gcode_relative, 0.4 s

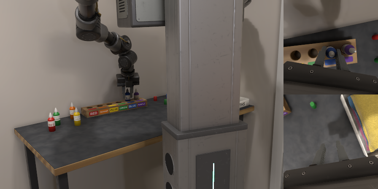R 455 -222 128, 21 1 -98, 7 -100 0, 30. L 629 34 65, 37 -4 -93, -10 -99 0, 27. Base. Camera -845 392 425, 93 -27 -23, -29 -96 -4

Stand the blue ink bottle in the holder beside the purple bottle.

T2 G91 G1 X-0.7 Y-0.2 Z-5.6 A0.0 B0.0 C0.0 S23.2
